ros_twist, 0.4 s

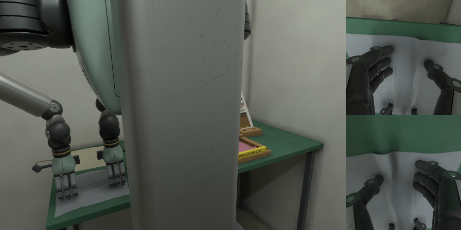R 380 58 18, -2 0 -100, -100 1 2, 55, tips 0 -45 145, 23 29 147, 0 27 147, -23 26 147. L 383 231 18, -2 0 -100, 100 -2 -2, 59, tips 0 47 145, 23 -25 146, 0 -30 147, -23 -26 147. Base. Camera -436 169 490, 88 -40 -26, -43 -90 -3

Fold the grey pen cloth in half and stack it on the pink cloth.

right_twist: {linear: {x: 0.001, y: 0.000, z: -0.002}, angular: {x: 0.00, y: 0.00, z: 0.00}}
right_gripper: {position: 0.045}
right_thumb: {thumb_x: 0.000, thumb_y: 0.021, thumb_z: -0.001}
right_index: {index_x: 0.000, index_y: -0.004, index_z: -0.003}
right_middle: {middle_x: 0.000, middle_y: -0.002, middle_z: -0.003}
right_ring: {ring_x: 0.000, ring_y: -0.006, ring_z: -0.001}
left_twist: {linear: {x: 0.000, y: 0.000, z: -0.001}, angular: {x: 0.00, y: 0.00, z: 0.00}}
left_gripper: {position: 0.047}
left_thumb: {thumb_x: 0.000, thumb_y: -0.022, thumb_z: -0.001}
left_index: {index_x: 0.000, index_y: 0.008, index_z: -0.001}
left_middle: {middle_x: 0.000, middle_y: 0.005, middle_z: -0.002}
left_ring: {ring_x: 0.000, ring_y: 0.003, ring_z: -0.002}
cmd_vel: {linear: {x: 0.000, y: 0.000}, angular: {z: 0.000}}
